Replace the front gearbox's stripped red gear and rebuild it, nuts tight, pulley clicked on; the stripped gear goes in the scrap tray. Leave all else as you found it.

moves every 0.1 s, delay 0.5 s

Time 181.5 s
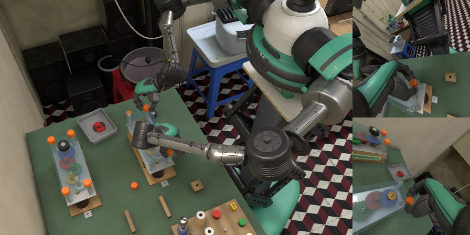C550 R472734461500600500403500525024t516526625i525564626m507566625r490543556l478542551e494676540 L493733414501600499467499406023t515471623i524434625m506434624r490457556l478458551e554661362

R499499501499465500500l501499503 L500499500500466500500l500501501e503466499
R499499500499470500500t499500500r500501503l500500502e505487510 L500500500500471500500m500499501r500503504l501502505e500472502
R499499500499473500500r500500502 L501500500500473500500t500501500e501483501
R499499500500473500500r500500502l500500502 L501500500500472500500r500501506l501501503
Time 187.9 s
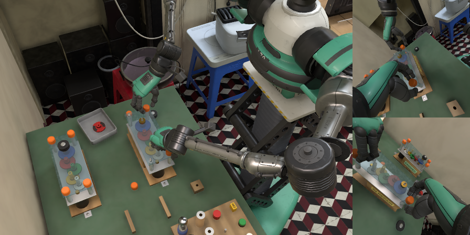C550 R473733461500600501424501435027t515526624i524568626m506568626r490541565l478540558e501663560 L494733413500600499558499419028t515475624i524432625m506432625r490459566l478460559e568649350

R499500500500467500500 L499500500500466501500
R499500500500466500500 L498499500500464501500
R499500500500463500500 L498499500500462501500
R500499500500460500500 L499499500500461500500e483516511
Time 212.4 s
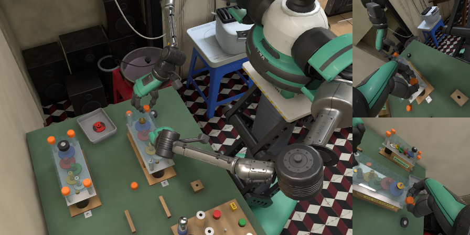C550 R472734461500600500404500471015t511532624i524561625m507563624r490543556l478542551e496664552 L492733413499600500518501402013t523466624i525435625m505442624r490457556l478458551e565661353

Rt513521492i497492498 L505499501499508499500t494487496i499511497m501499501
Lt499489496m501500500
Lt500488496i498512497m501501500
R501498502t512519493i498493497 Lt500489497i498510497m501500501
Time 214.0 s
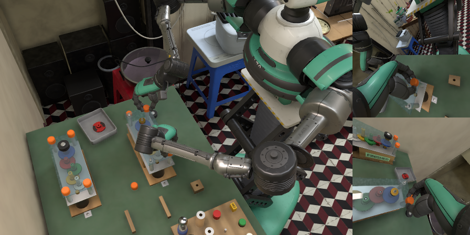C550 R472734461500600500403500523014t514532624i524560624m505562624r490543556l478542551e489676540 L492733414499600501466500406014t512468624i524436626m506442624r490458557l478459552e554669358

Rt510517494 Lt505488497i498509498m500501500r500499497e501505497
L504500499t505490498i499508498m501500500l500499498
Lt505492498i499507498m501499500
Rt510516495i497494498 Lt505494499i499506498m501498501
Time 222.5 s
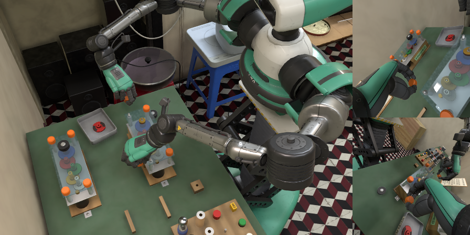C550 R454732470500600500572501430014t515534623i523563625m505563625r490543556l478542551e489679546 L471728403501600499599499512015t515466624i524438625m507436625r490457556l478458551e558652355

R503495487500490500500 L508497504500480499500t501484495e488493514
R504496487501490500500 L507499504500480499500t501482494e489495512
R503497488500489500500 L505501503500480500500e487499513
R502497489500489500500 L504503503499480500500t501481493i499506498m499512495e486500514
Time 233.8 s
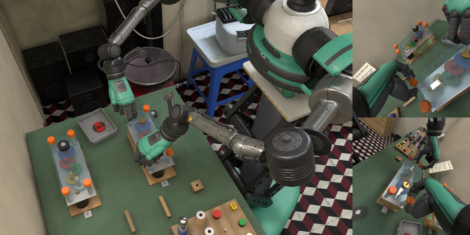C550 R458734455500600500556500417023t516528624i524566625m506566624r490543558l479541554e490666537 L479733407500600501587499549027t515474624i524432626m506432625r490460566l478461559e555654360

Ri500496500 Lt500495500i500506500m500505500
Ri500494500m500495500 Lt500495500i500505500m500506500
R500500500501502501500t501509498i499496499m500497499l501501499 L501500500499503500500t501493498i499503499m500502499l501499499
R500500500501519501500t500503500i500498500m500499500l501500500 L501500500500519500500t501486496i498506498m500504498r500500497l501499498e507491488
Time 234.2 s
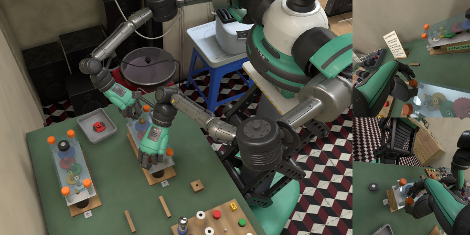C550 R458733454500600499598500480025t516527624i524567625m506567625r490540562l478540556e487667515 L478732407499600500528500596027t515474624i524432626m506432625r490460566l478461560e544660374

R500500501500540500500t500504499i500498499m500499499 L501500499500540500500t501484495i498507497m500505497l501500497
R501499502499554500500t501513497i499493498m499494498r500501498l500500499e504501557 L501500499500553500500t501485495i499508497r500500497l501500497e525482465
R501499502499558500500t503522493i498489496m499490496r500500497l500500497 L502500499500558500500t502484495r500500497
R501499502499557500500t504523492i498488496m499489496r500500497 L502500499500558500500t501483494i499509497m500505498l500500498e533484465
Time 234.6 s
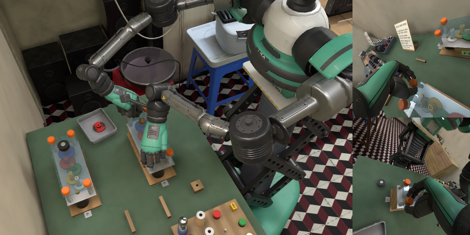C550 R458733454500600500600500491019t515527625i524562626m506562625r490540566l479539560e487667512 L478732407500600500518500598018t515470625i524438626m506437626r490460566l479461560e543662376

R501499501499555499500r500500497l501500497 L501500499501557500500t501482494i498510497m500506497r500500497l500500498
R502499501499551499500t504519494m500490496r500500497e514488542 L501500499501554500500t501480493i498512496m500508497l500500498e528487477
R503499502499547500500t504517495i498489497r500500497l501501498 L502500499501551500500i498513496r499500497l500499498
R503499502499540500500t504516495i498490497m500492497r500500497l500500498 L502500499501544500500l500499498e511483493
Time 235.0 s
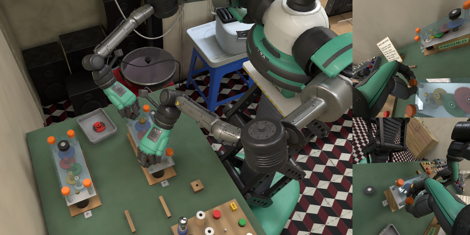C550 R458734454499600501573501431016t513530624i524560625m506561625r490540564l479539558e488667531 L479733407500600500575500567016t515468624i524437625m506438624r491460562l479461556e551656364

R503499502499534500500t504513496i498492498m500493497l500500498 L502500500501537500500t501481494i498512497r500499498l500499498
R503500502500531500500t504510498i498493498m500494498r500501497l500500498 L502500500500532500500t500483494i499511497
R503500501500529500500t504508498i498494498m500494498l500501498e505502508 L502500500500530500500m499507497r500499499l500499499e500501500
R503500501500528500500t504507498m500494498 L501500500501528500500t500486495i499510497r499499499l500499499e504521496
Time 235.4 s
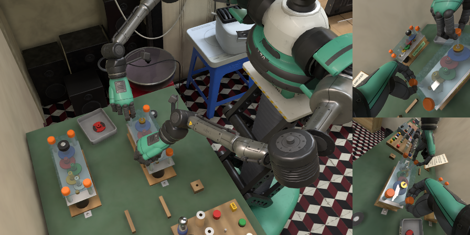C550 R457734455500600501509501400015t513531624i524560625m506561625r490540561l479539555e494663548 L479733407501600500600499496015t516468624i524437625m506438624r491460559l479460554e562650354

R503500501500531500500t504507498i499494498r499501499l500501499 L501500500501530500500t501487496i498509497m500506498e507538495
R503500501500537500500t503506499i499493498m500494498l500501499 L501499500501535501500t501487496m500505498r500498499e504545499
R503500501500544500500t503508498i499491497m500492497r499501499 L501499500501540501500t501487496
R503500501500550500500t503509498i499490497r500502499l500501499 L501499500500545500500
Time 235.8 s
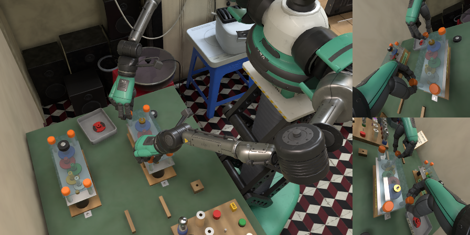C550 R457734455500600501464501407016t514531624i524561626m506562626r491541558l479540552e496661552 L479732407500600499587499450015t515467624i524437626m506438625r490459557l478459552e562645354

R503500500500554500500i498491497 L501499500500550500500
R502500500500557500500t502508498 L500499501500555500500
R502500500500558500500t501507498i498492498e487515453 L500499501500557501500t502486496i499510497m500506498e457504546
R502500500500558500500m500494497e488510449 L500499501500557501500
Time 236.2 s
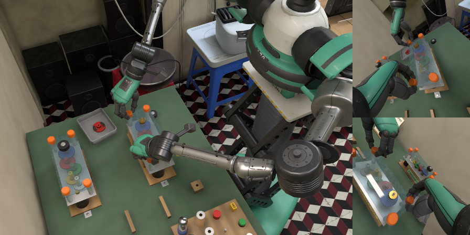C550 R458734455500600501423500436016t515531624i524562626m506563626r490542557l478541551e496664551 L479733406500600500554500416016t514468624i524437625m506438625r490458556l478458551e563661354

R502499500500549500500t500505499i499495499m500497499 L501499501500548500500t501491498i499506499m500503499
R502499500501527500500t500501500i500499500m500499500 L501499501499527500500t500498500i499501500m500501500
Rt501500500i500501500m500501500 Lt499500500i500498500m500498500
Rt500499500i500502500m500502500 L501499500t499500499i500498500m500497500
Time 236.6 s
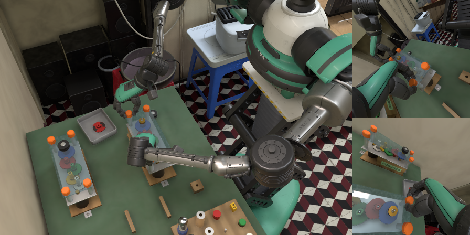C550 R457734454500600500400500509016t516531624i524562626m506561625r490543556l478542551e491671537 L478733407500600500482500402016t514468624i524438625m506438625r490457556l478458551e549667368

Rt500498500i500502500m500502500 Lt500501499i500497500m500497500
Rt500497500i499502500m500502500 Lt500501499i500497500m500497500
Rt500497500i499504499m500504500r500498502l500499502 Lt500502500i500497500m500497500
Rt499498500r500497504l500499503 Lt500502500i500498500m500498500
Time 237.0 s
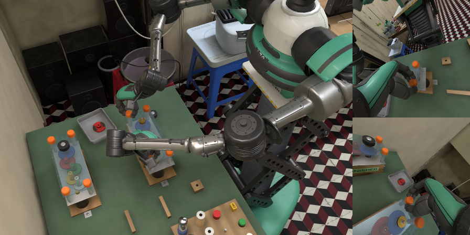C550 R458734454500600500414500551018t516529625i524563626m506562626r490543556l478542551e489674526 L478733407500600501442501419018t515471625i524437626m506438625r490457556l478458551e541666381

Rr500498506l501498506 Lr500500501l500500501
R500500500500492501500i501500500l500499504 L500500499500491500500m500499500r500500503l500501504
R501500500500474501500r500500503l500500502 L500500499500473500500t501501500r500501503l500501503
R501499501500457500500i500499500r500500502l500500502 L501500499500457500500r500502506l501502505e532499454
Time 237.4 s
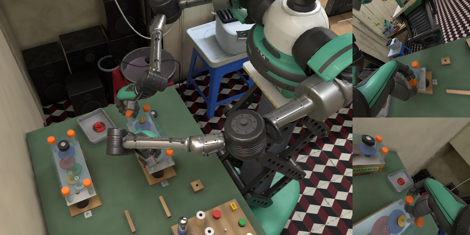C550 R458734454500600500414500551024t516527625i523567626m506566626r490543556l478541551e489674526 L478733407500600500442500419024t514473624i524434626m506434625r490457556l478458551e540666381

R502499501500447500500r500500502 L502499499500447500500i500499500r500502505l500500503
R502499501500443500500r500500502e512481547 L502499500500443500500r500501505e543493453
R502500501500441500500r500500502l501500501 L502500500500441500500r500500502l500500502
R500499501500445500500r500500502l501500501 L501500500500446500500r500500502e532478471
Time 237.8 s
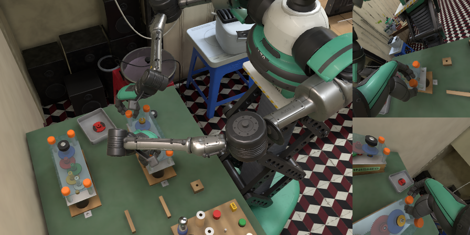C550 R458734454500600500407499537027t515526625i524569626m506568626r490540562l478540556e490673529 L478733407500600500456500410026t514474624i524433626m506433625r490458558l478459554e543667376

R500499501499455500500e508483521 L501500501501456501500l501501502
R500499501499464500500m500499499l500499501 L500500501501464501500
R500500500499468500500 L500500500501467500500e503473496
R499500500500469500500 L501500500500468500500
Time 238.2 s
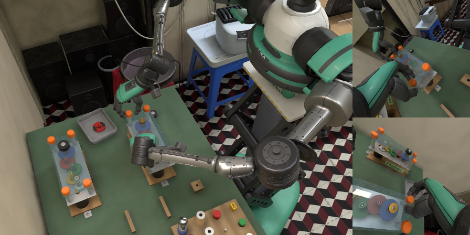C550 R458734455500600501408501461027t515526625i523568625m506568626r490540565l478540558e494666547 L479733406501600499532498405027t515475624i524432625m506432625r490460564l478460557e559664358

R499499500500469500500 L501500500500469500500e496476503
R499499500500470500500 L501500501500470500500
R500500501500469500500m501499500 L500500500500469500500
R500501501500465500500 L499501500500464500500
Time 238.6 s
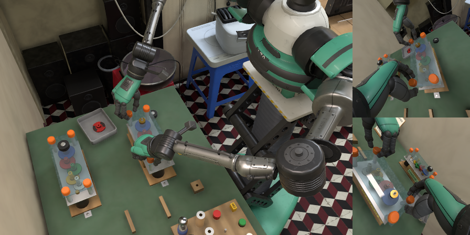C550 R458734455500600501444501417027t515526625i523568625m506569625r490540566l479539559e496661553 L479733407500600500578500437027t515475624i524432625m506432625r490460565l479461559e565653353

R499499499500459500500m500500501e494520482 L498500499499458500500m501500500
R499499499500453500500 L498500500499453500500e482513513
R499500500500448500500 L498500500500448500500
R499499499500444500500 L499499501500443500500e468512528
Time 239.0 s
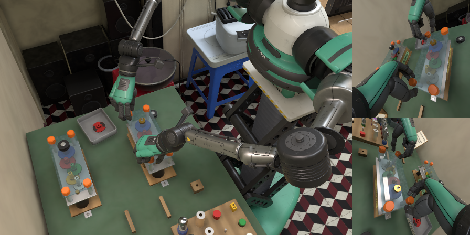C550 R458734455500600501484501401027t515526625i523568625m506568625r490540566l479539559e495660551 L479733407500600500597500475028t515475624i524432625m506432625r490460565l479461559e564649353

R500501499501441500500 L500500501499441500500
R499500499501442500500m500500499 L499500501499443499500e467515538
R499499499501446500500e494492442 L500500501500447499500
R500499499501457501500t500505500i500495500m500495500 L501499501500457499500t500496500i500505500m500504500r500500501
